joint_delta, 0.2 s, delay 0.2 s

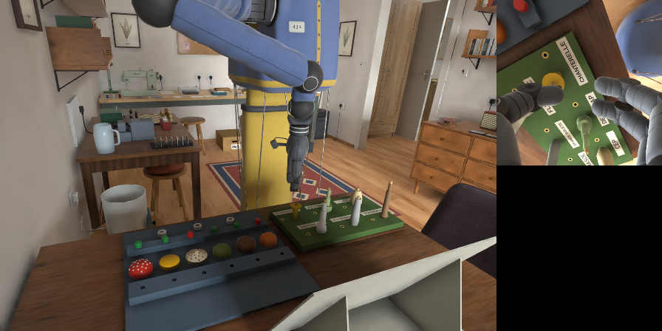R joints 84 47 -116 124 -67 -19 14, 530 -235 874, -2 1 -100, -87 50 2, 34, tips 0 -30 158, 15 27 160, -15 27 160. Torso joints 855. Base. Camera 1310 -721 1293, -86 35 -36, 37 93 3

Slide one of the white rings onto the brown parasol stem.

R491574490499523488512497t500502500i500499500m500499500 B500500500
